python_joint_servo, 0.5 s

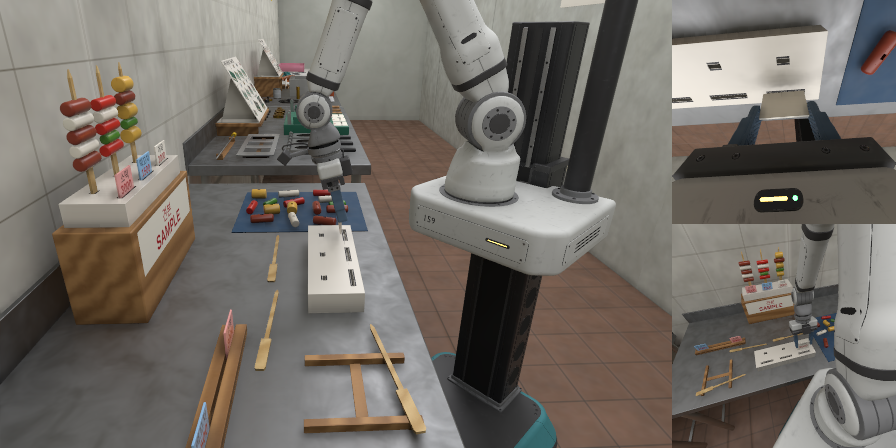R joints 41 24 137 1 34 -3, 285 -197 97, -18 17 -97, -63 -78 -2, 59. Torso joints 532. Base. Camera 908 454 451, -63 -67 -39, -73 68 1
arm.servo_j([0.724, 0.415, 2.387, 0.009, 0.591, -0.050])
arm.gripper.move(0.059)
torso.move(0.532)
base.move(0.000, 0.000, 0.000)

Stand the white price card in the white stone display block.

arm.servo_j([0.723, 0.430, 2.403, 0.000, 0.568, -0.041])
arm.gripper.move(0.053)
